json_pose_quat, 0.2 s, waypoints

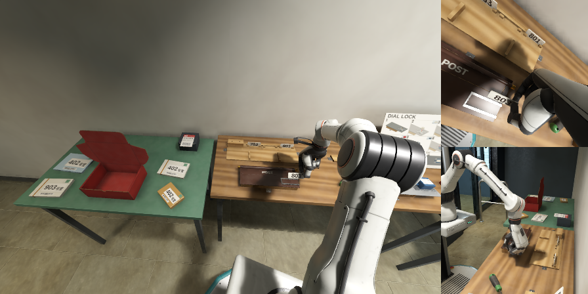R 647 -47 31, -54 -14 -83, 83 9 -55, 0, tips 24 56 154, 27 75 156, 9 63 89, -14 60 80, -31 59 73. Base. Camera 19 185 742, 67 25 -69, 35 -94 0
{"arm": {"position": [0.647, -0.047, 0.031], "rotation": [0.164, -0.628, -0.721, 0.241], "gripper": 0.000, "thumb": [0.024, 0.056, 0.154], "index": [0.027, 0.075, 0.156], "middle": [0.009, 0.063, 0.089], "ring": [-0.014, 0.060, 0.080], "little": [-0.031, 0.059, 0.073]}, "base": [0.000, 0.000, 0.000]}

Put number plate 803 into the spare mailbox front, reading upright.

{"arm": {"position": [0.647, -0.045, 0.030], "rotation": [0.162, -0.629, -0.721, 0.242], "thumb": [0.025, 0.058, 0.153], "index": [0.027, 0.072, 0.155], "ring": [-0.015, 0.060, 0.079], "little": [-0.030, 0.059, 0.073]}}
